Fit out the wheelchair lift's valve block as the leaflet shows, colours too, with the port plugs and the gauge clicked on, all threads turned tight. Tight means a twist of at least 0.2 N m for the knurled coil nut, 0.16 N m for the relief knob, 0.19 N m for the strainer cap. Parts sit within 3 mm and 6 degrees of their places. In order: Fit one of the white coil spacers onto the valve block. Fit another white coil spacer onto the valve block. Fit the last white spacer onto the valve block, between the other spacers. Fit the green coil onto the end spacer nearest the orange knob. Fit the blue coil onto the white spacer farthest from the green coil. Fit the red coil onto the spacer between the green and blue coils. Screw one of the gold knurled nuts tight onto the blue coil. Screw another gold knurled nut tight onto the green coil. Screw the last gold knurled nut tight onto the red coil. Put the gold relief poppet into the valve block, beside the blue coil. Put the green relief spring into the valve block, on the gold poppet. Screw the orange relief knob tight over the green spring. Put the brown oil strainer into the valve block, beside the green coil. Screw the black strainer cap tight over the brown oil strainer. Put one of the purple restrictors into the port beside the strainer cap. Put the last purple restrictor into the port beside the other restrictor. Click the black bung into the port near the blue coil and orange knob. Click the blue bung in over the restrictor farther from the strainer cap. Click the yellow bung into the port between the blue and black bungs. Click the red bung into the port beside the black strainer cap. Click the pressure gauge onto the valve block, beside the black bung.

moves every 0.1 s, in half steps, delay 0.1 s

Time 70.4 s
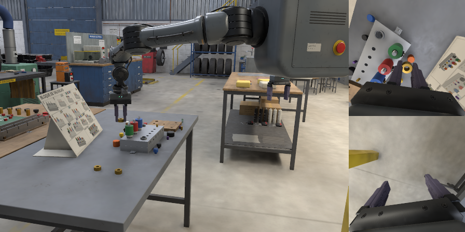C513 R642573661500600500405500470094e699477622 L444588596500600500404500473026e470498531

L562468602500422500500e535466592
L551486582500434500500e538476577
L532508551500456500500e530492550
L515524524500476500500e519504531
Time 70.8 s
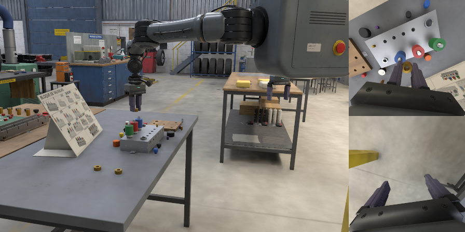C513 R642573661500600500405500470094e699477622 L457582617500600500434500425026e478493550

L504528509
L501524502
L500512500
L500504500
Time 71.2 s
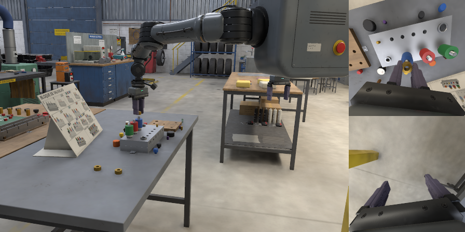C513 R642573661500600500405500470094e699477622 L459587620500600500442500418026e481494555

hold
hold
hold
L500504500
L500508500
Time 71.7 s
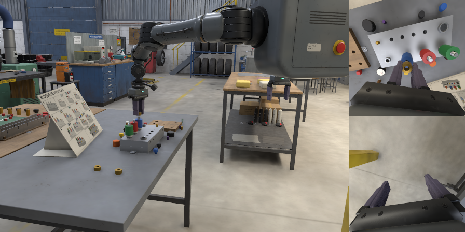C513 R642573661500600500405500470094e699477622 L459588620500600500442500418026e481495555

L500510500500498500500
L500512500
L500512500
L500512500
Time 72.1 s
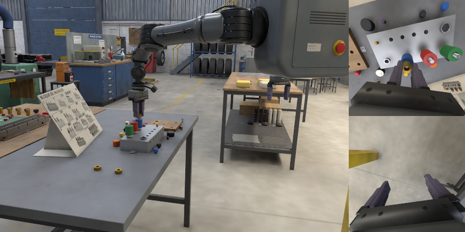C513 R642573661500600500405500470094e699477622 L459590620500600500443500418026e481496555

hold
hold
L500502500500522500500
L500502500500550500500
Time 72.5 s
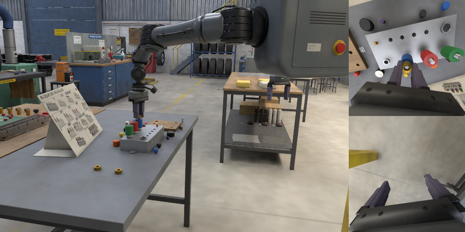C513 R642573661500600500405500470094e699477622 L459591620500600500441500419026e482497556

L500502500500576500500
L500502500500596500500
L498502501500608500500e502478504
L498502501500610500500
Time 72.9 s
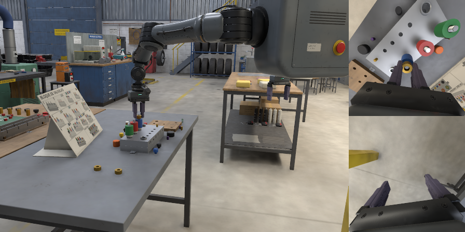C513 R642573661500600500405500470094e699477622 L459591620500600500409500459026e482495556

L498502501500610500500
L498502501500608500500
L498502501500608500500
L498502501500610500500
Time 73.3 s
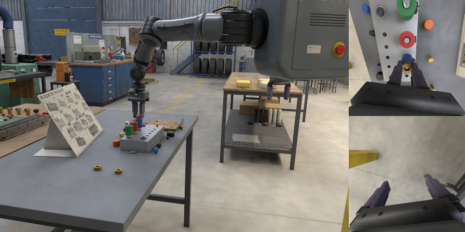C513 R642573661500600500405500470094e699478622 L459591620500600500413500549026e482490557

L498502501502610499500e500498500
L498502501502608499500e499504498
L498502501501608502500e498506496
L498502501501610502500
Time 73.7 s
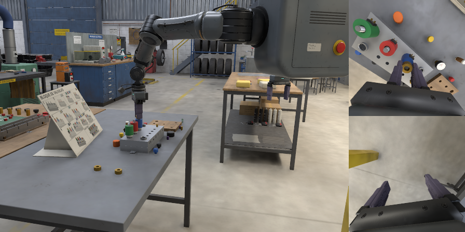C513 R642573661500600500405500470094e699477622 L459591620500600500477500597026e482489557

L498502501500608500500e503500501
L498502501500608500500
L498502501500608500500e501502502
L498502501500610500500
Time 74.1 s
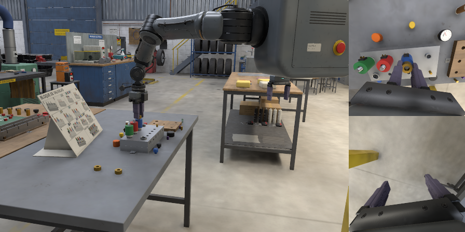C513 R642573661500600500405500470094e699477622 L459591620500600500556500583026e482489558

L498502501502610499500e498504496
L498502501502608499500e497506497
L498502501500608500500e502502499
L498502501501608502500e499500498
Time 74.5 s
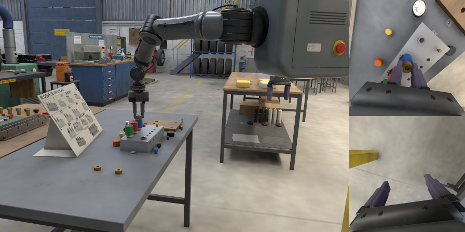C513 R642573661500600500405500470094e699477622 L459592620500600500599500515026e482489557

L498502501500610500500e502504499
L498502501500610500500e501502502
L498502501502608499500
L498502501500600500500
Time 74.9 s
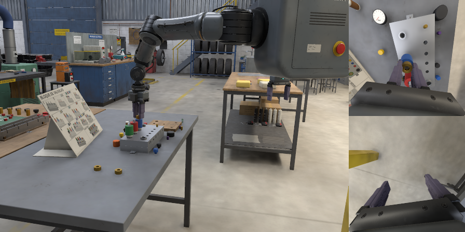C513 R642573661500600500405500470094e699477622 L459592620500600500578500437026e482489557

L498502501501564502500
hold
L498500501500504500500
hold
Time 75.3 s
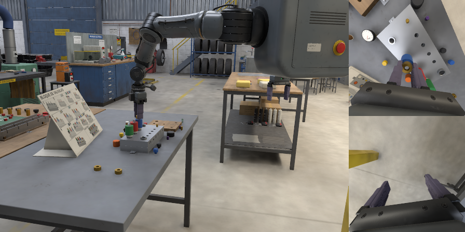C513 R642573661500600500405500470094e699477622 L459592620500600500548500412026e483487558

hold
L498500501500500500500
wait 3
L498500501500496500510
L498500501501492502500
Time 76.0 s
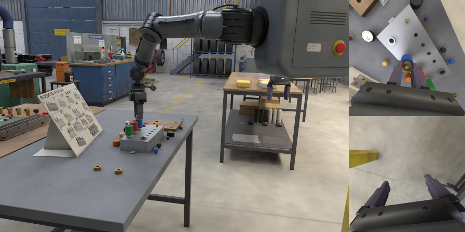C513 R642573661500600500405500470094e699477622 L459592620500600500547500412026e483487558

L498502501501484502500
L500502500500470500500e498512496
L502500499500436500500
L500498500500404500500
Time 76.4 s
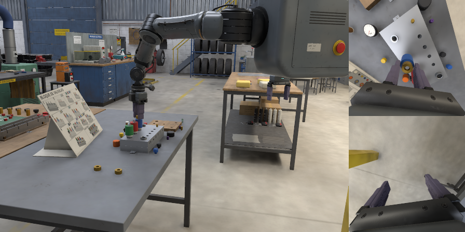C513 R642573661500600500405500470094e699477622 L459592620500600500563500423036e482488558

L498500501500388500500
L500500500500386500500
L500500500500386500500
L500500500500386500500
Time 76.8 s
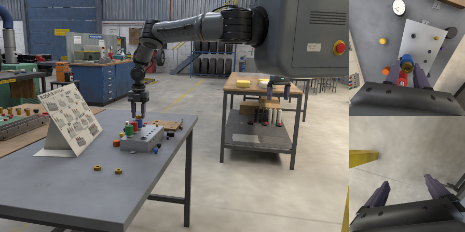C513 R642573661500600500405500470094e699477622 L459592620500600500600500496036e482493556

L500500500500386500500
L500500500500386500500
L500500500500386500500
L500502500500386500500
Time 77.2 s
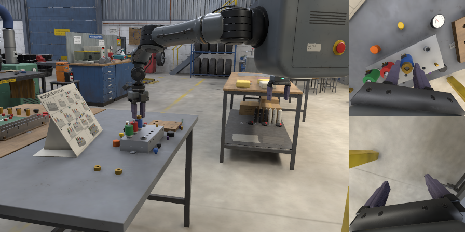C513 R642573661500600500405500470094e699477622 L459592620500600500568500574036e482497556

L500500500500386500500e500508496
L500500500500386500500e499500498
L500500500500386500500
L500500500500386500500e500500500
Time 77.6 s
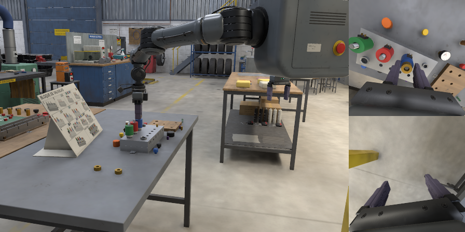C513 R642573661500600500405500470094e699477622 L459592620500600500487500599036e482499555

L499500498500386500500
L500500500500386500500e500498500
L499502498500386500500
L501498502500386500500e501498502
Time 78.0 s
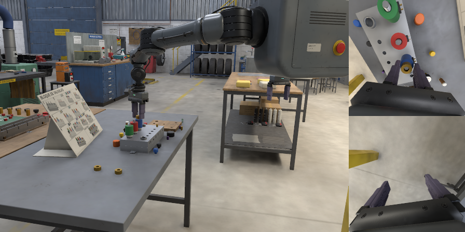C513 R642573661500600500405500470094e699477622 L459592620500600500416499554036e482499555

L500500500499386498500e503496503
L501500502500386500500e503500501
L502500499500386500500e498498501
L502500499500394500500
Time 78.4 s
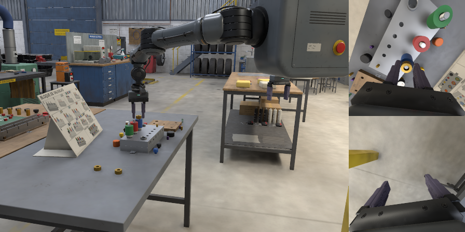C513 R642573661500600500405500470094e699477622 L459592620500600500404500470036e482499555

L499500498500434500500
hold
L500500500
hold
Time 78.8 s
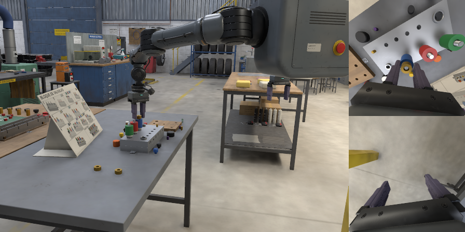C513 R642573661500600500405500470094e699477622 L459592620500600500423500436036e482500555

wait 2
L500500500500502500480
L501500502500506500500
L501500502500514500500
L500500500500528500500e499488498
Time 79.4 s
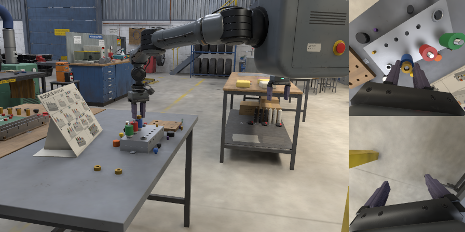C513 R642573661500600500405500470094e699477622 L459592620500600500421500439027e482500555

L500500500500564500500
L500500500500598500500
L500500500500612500500
L500500500500614500500
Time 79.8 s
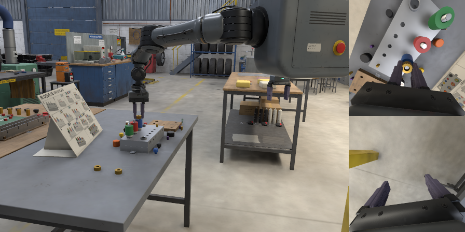C513 R642573661500600500405500470094e699477622 L459592620500600500401500489025e482497555

L500500500500616500500
L497500499500616500500e501476506
L497500499500616500500
L497500499500616500500
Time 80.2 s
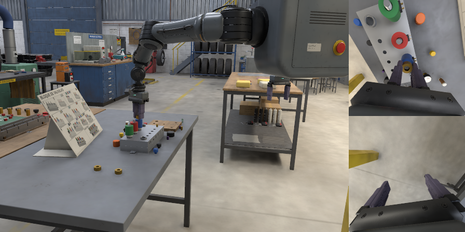C513 R642573661500600500405500470094e699477622 L459592620500600500429500570025e482493556

L498500501500616500500
L498500501501614502500
L498500501501614502500
L497500499500616500500e501498502
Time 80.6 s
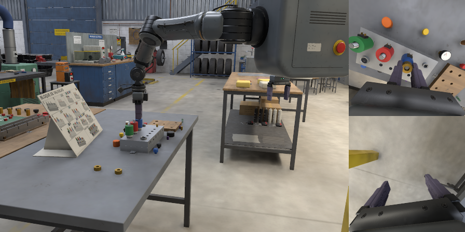C513 R642573661500600500405500470094e699477622 L459592620500600500509500600025e482489557

L498500501500616500500
L498500501501616502500e497502499
L498500501501616502500e499504494
L498500501500616500500
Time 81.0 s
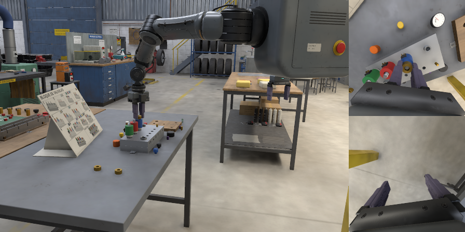C513 R642573661500600500405500470094e699477622 L459592620500600500583500556025e482489557

L498500501500616500500e501500502
L498500501500616500500e501504497
L498500501500616500500e501504497
L498500501502616499500
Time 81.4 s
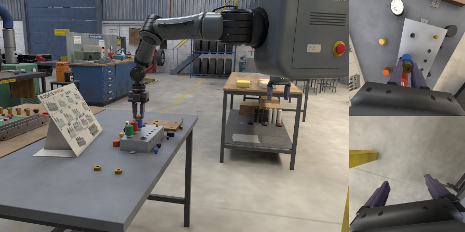C513 R642573661500600500405500470094e699477622 L459592620500600500596500472025e482489558

L498500501500614500500e501498502
L498500501500608500500
L500500500500568500500
hold
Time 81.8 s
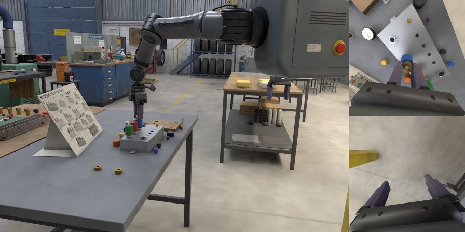C513 R642573661500600500405500470094e699477622 L459592620500600500546500411025e483488558

L500500500500504500500
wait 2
L500500500500498500510
L500500500500494500500
L500500500500486500500
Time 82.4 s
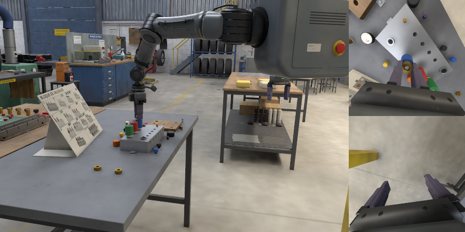C513 R642573661500600500405500470094e699477622 L459592620500600500543500409025e483488558

L500500500500472500500
L500500500500436500500
L500500500500402500500
L500500500500386500500
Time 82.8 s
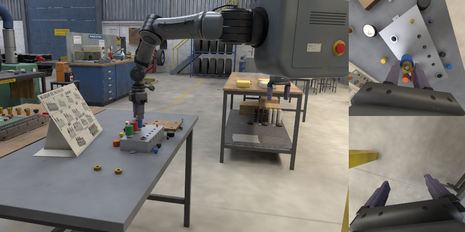C513 R642573661500600500405500470094e699477622 L459592620500600500565500424035e482489557

L500500500500384500500
L498500501500384500500
L500500500500384500500
L500500500500384500500
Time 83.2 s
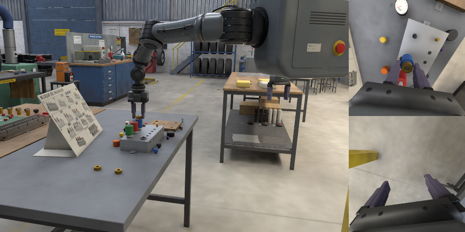C513 R642573661500600500405500470094e699477622 L459592620500600500600500502035e482494556

L500500500500384500500
L500500500500384500500
L500500500500386500500
L500500500500386500500
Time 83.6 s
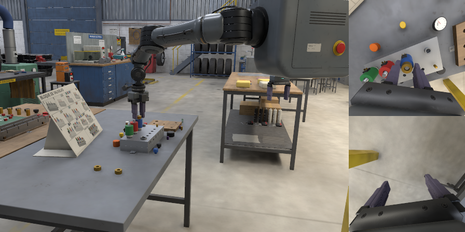C513 R642573661500600500405500470094e699477622 L459592620500600500562500578035e481498555

L500500500500384500500e500502500
L499502498500384500500
L500500500500384500500e499498503
L499502498499384498500e502498504
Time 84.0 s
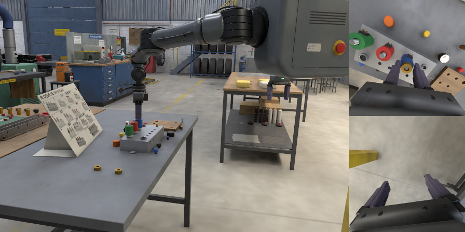C513 R642573661500600500405500470094e699477622 L459592620500600501480499598035e481500554

L501498502500384500500e501496506
L500500500500384500500
L500500500500384500500e501500502
L499500498499384498500
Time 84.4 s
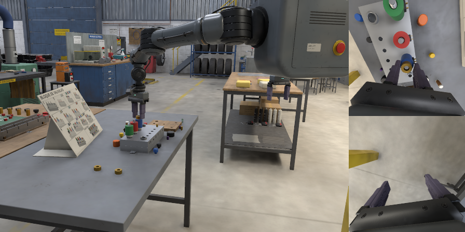C513 R642573661500600500405500470094e699477622 L459592621500600501411500546035e482500555

L501498502500384500500e501496502
L500502500500384500500
L500500500500392500500e500498500
L499500498500432500500
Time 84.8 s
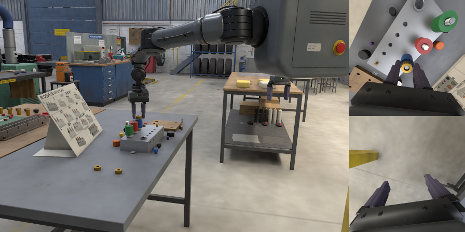C513 R642573661500600500405500470094e699477622 L459592621500600500408500461035e482500555

L501498502
hold
hold
L500500500500502500481
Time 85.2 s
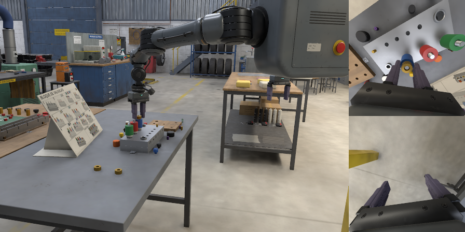C513 R642573661500600500405500470094e699477622 L459592620500600500424500435035e482500555

L500500500500506500500
L500500500500514500500
L500500500500528500500
L500500500500564500500
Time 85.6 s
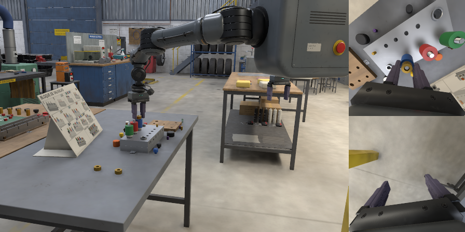C513 R642573661500600500405500470094e699477622 L459592620500600500419500442027e482499555

L500500500500598500500
L500500500500612500500
L500500500500616500500e499478507
L500500500500616500500
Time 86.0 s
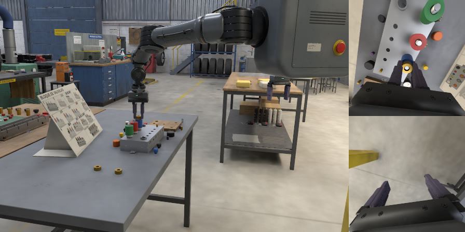C513 R642573661500600500405500470094e699477622 L459592620500600501401500511025e481497555

L497500499498616501500
L497500499498616501500
L498500501501616502500
L498500501501616502500e501474506
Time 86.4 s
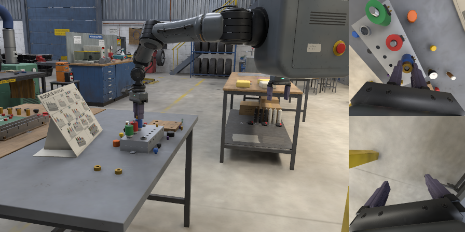C513 R643573661500600500405500470094e699477622 L459592620500600500445500584025e482493557

L498500501500616500500
L498500501500614500500e503488503
L498500501500616500500e502500499
L498500501501616502500e498504496
